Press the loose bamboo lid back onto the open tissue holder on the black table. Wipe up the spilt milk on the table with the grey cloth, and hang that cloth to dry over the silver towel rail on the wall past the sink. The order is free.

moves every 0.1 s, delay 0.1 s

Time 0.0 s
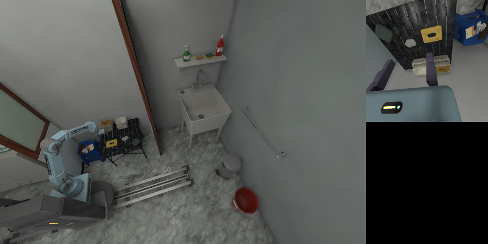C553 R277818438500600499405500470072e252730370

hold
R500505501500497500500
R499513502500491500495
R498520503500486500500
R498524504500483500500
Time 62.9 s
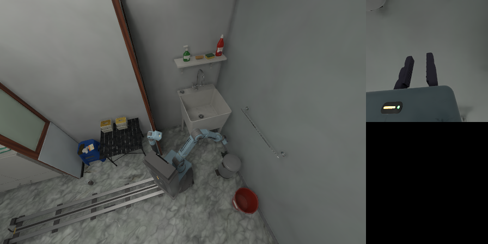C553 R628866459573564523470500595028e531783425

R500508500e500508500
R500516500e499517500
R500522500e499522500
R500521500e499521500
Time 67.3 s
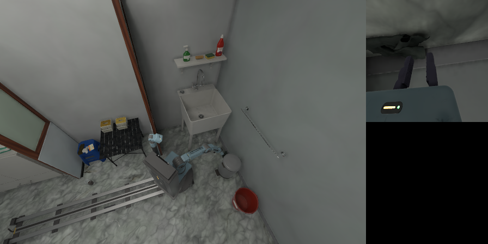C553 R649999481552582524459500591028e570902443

R503514501
R501512500
R499508500
hold
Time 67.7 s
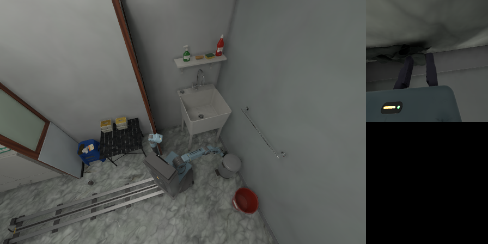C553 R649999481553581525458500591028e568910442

hold
hold
R501502500
R501504500
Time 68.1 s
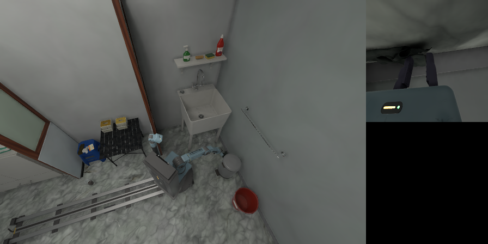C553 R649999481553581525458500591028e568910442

R499505500
R499504501
R500505500
R500505500
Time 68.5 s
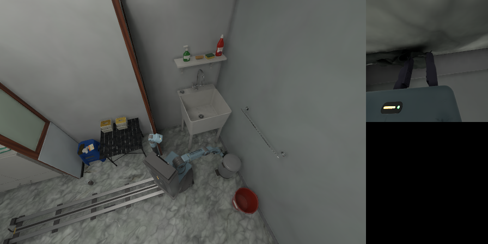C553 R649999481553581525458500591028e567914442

R500505500
R500506500
R500505500
R500500500
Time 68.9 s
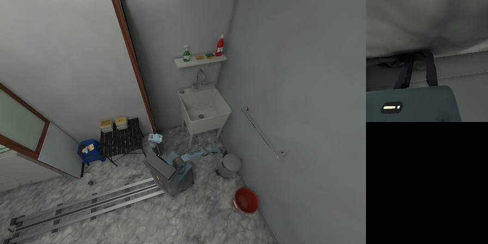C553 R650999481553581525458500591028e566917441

hold
hold
hold
hold
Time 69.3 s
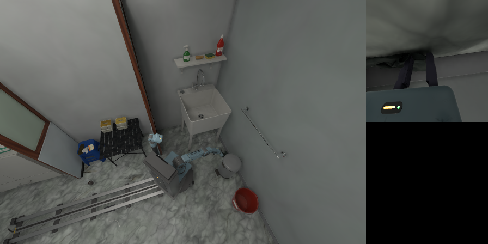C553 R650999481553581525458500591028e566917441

hold
hold
R500501500
R500501500500500500494
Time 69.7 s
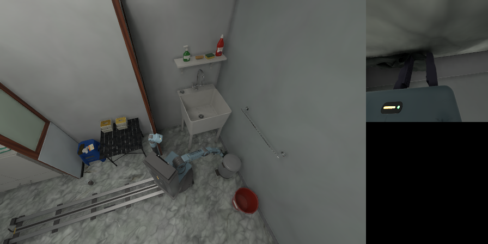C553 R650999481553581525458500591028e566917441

hold
R501501498500500500488
R502501497
R502500497501500500495
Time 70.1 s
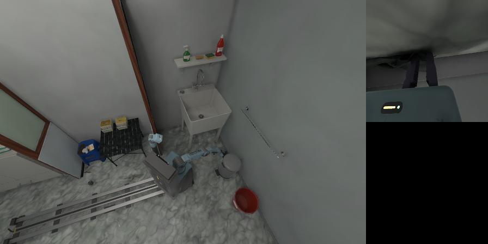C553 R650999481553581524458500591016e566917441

R502501498
R502501497500500500497
R502502497
R502502498500500500494
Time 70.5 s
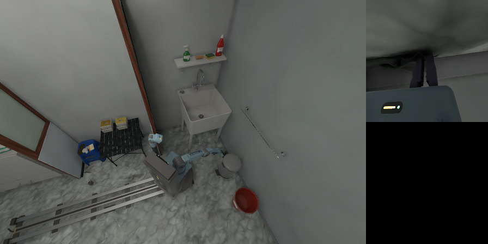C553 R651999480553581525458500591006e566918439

R502501497
R501501497
hold
R500502499
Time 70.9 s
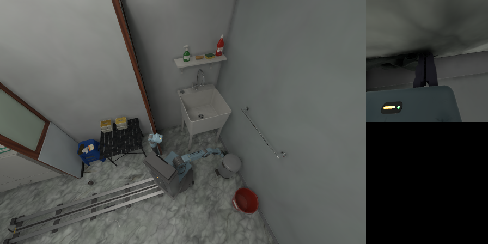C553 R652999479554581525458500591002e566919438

hold
R500502499
hold
hold
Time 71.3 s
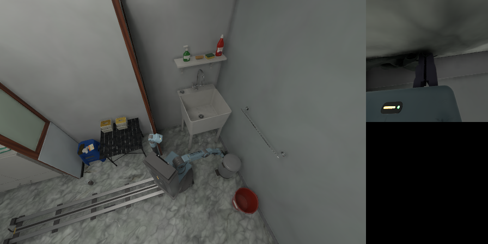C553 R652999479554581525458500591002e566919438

R499494499
R497486497
R495476498
R492471498
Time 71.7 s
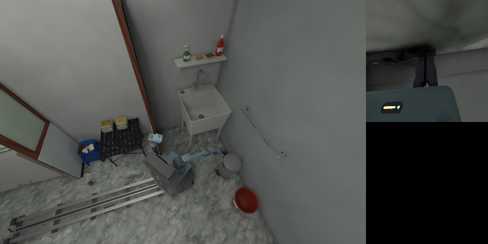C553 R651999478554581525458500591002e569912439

R491468498
R491469498499500501500
R492470498499500502500
R492468497499501503500
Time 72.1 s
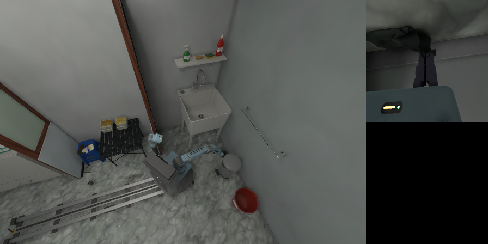C553 R646991477553581524458500591002e574887441

R490462496498501504500
R487458496498502506500
R487455494497503507500
R486453493497503508500
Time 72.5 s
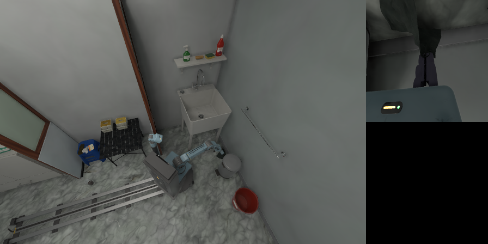C553 R641974475547586520461500592002e572865443

R486452494497502508500
R486452494496502508500
R486452494496503508500
R486451494497503508500
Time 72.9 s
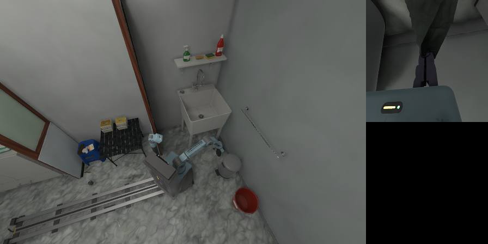C553 R636955472539591515464500593002e567850445

R487452494497502508500
R487452494497502507500
R488452494497502507500
R488450494498501506500
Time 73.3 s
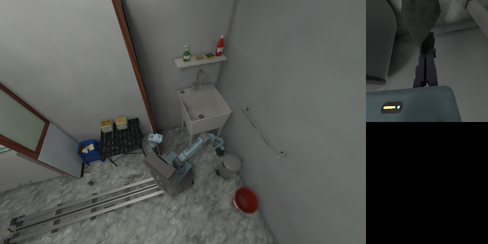C553 R629932469528595510468500595002e557829445

R488451494498501506500
R488451494498501506500
R488452494498501506500
R489452494498501505500
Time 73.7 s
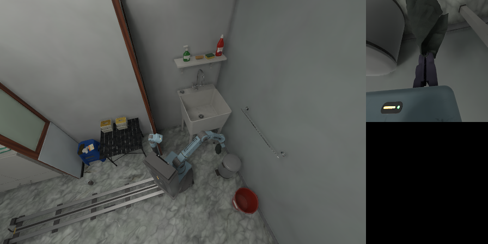C553 R623910466520598507469500595002e549816441

R489455495498501505500
R490459495498501505500
R493471497499500504500
R495480498499500502500
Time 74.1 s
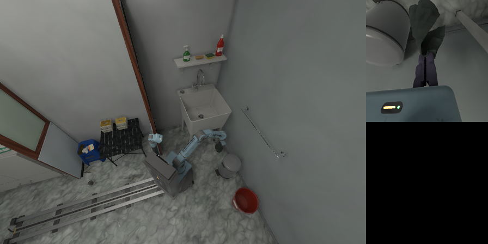C553 R619893464514599504470500595002e543808438

R498491498
hold
hold
hold
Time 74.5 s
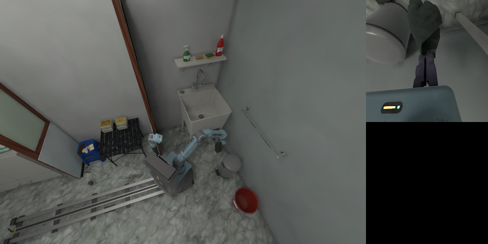C553 R619891464513599504470500595002e542807437

hold
hold
hold
R500499500
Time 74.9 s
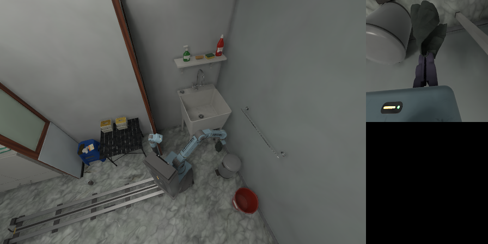C553 R619891464513599504470500595002e542807437

R500497500e499498503
R500493500e499495503
R500490501e500491501
R500488501e501487500
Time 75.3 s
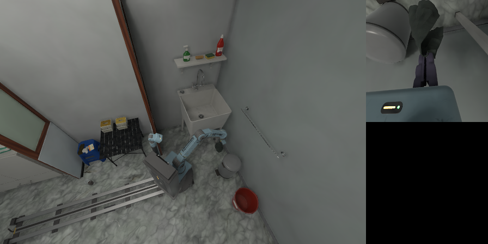C553 R619888464513599504470501595002e541805438

R500485500e501484500
R499481500e500481500
R500478500e499480500
R500475500e499479500
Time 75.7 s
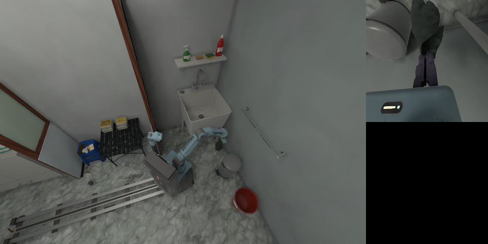C553 R619881464513599504470500595002e541799438

R500476500e499479500
R500478500e500479500
R500480500e501480500
R500480500e501480500
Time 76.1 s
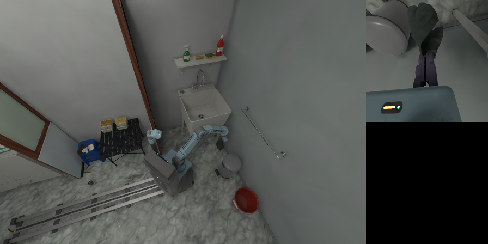C553 R619870464513599504470500595002e541788438

R500480500e501480500
R500480500e501480500
R500481500e501480501
R500480500e500480501
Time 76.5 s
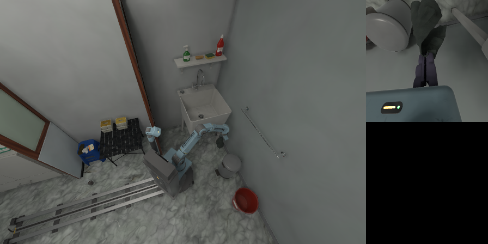C553 R619862464513599504470500595002e541781438

R500481500e500480500
R500479500e500480500
R500479500e500480500
R500480500e500480500
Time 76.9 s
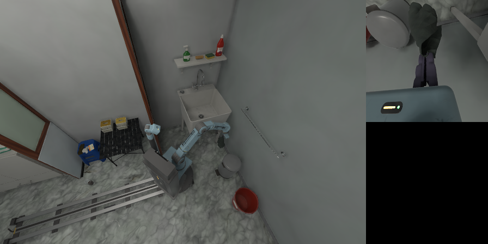C553 R619854464513599504470500595002e541772438

R500481500e501481500
R500481500e501481500
R500480500e500481500
R500480500e500481500
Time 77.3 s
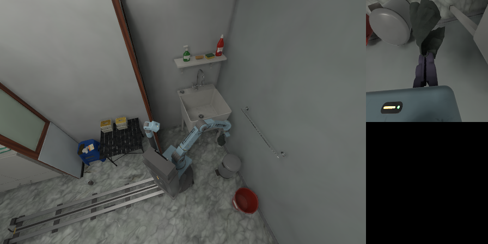C553 R619844464513599504470500595002e541762438

R500480500e500481500
R500483500e501482501
R500482500e501481501
R500481500e501480500
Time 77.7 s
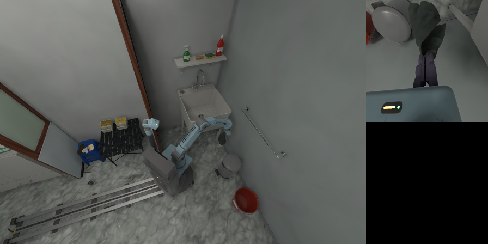C553 R619836464513599504470500595002e541753438

R500478500e500479500
R500479500e500480500
R499480500e500480500
R500482500e501481500
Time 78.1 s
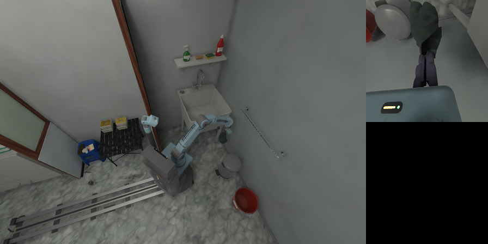C553 R619828464513599504470500595002e541747438

R500480500e500480500
R500480500e500481501
R500479500e500480500
R500480500e501480500
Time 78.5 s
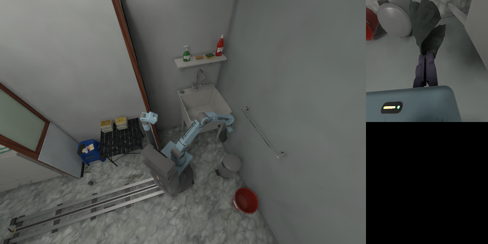C553 R619819464513599504470500595002e541738438

R500479500e501479500
R500481500e501480501
R500480500e500480501
R500479500e500479500
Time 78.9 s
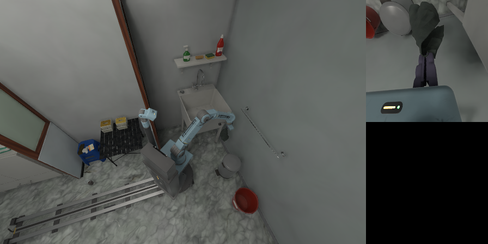C553 R619809464513599504470500595002e541727438

R500478500e500479500
R500479500e500479500
R500480500e501480500
R500480500e501480500
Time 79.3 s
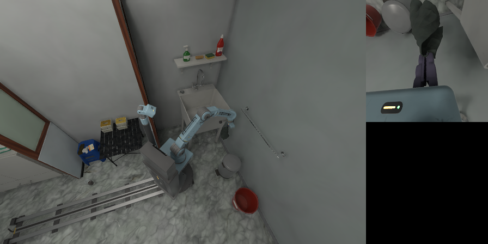C553 R619800464513599504470500595002e541718438

R500481500e501480500
R500483500e501481501
R500486500e501483502
R499490500e501488501
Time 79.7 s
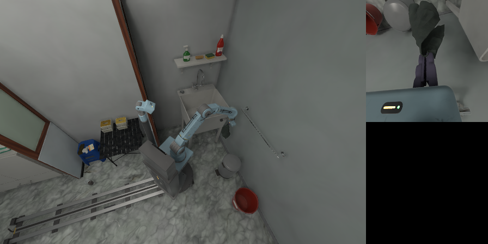C553 R619793464513599504470500595002e542710438

R500493500e501492500
R500496500e500497500
R500498500
hold
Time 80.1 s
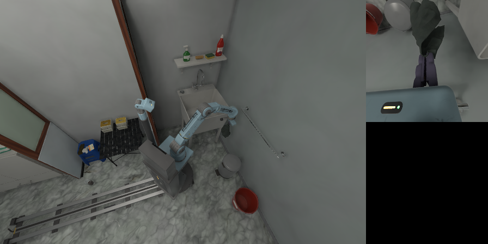C553 R619791464513599504470500595002e542708438

hold
hold
hold
hold
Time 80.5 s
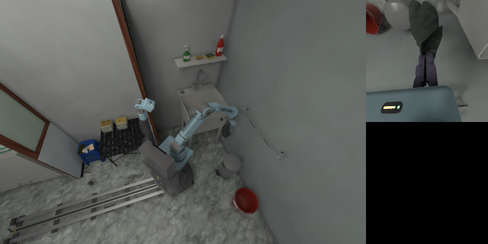C553 R619791464513599504470500595002e541708438

hold
hold
hold
hold
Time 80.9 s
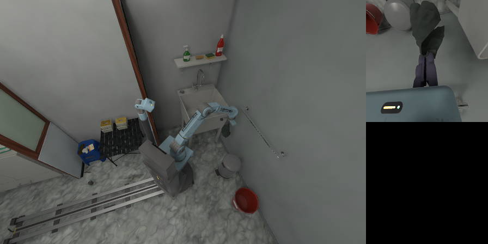C553 R619791464513599504470500595002e541708438

hold
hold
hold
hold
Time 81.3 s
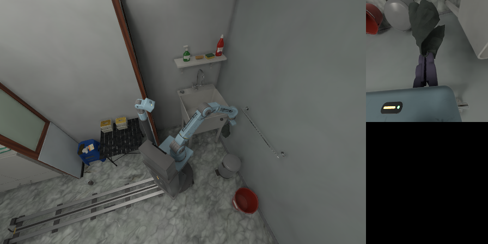C553 R619791464513599504470500595002e541708438

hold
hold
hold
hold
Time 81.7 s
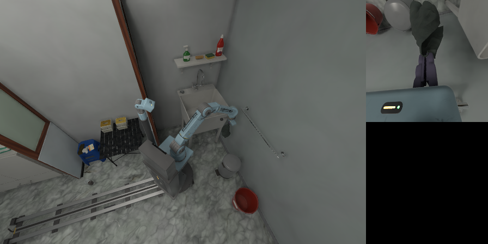C553 R619791464513599504470500595002e541708438

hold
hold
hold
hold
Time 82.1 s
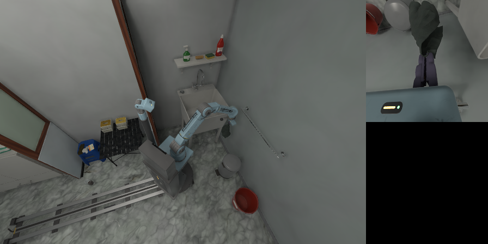C553 R619791464513599504470500595002e541708438

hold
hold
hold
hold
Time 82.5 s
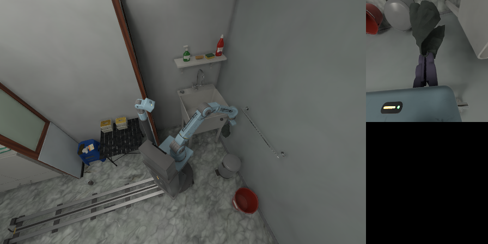C553 R619791464513599504470500595002e541708438

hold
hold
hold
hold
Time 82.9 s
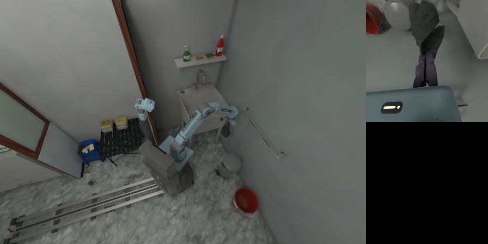C553 R619791464513599504470500595002e541708438

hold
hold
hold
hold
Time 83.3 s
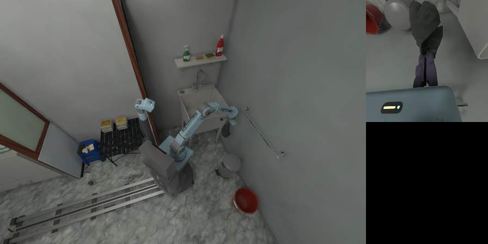C553 R619791464513599504470500595002e541708438

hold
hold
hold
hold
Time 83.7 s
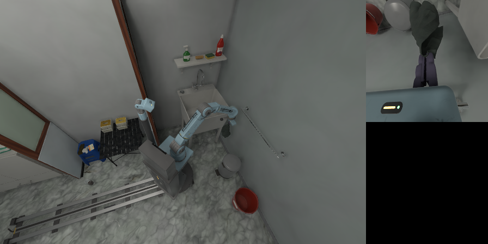C553 R619791464513599504470500595002e541708438

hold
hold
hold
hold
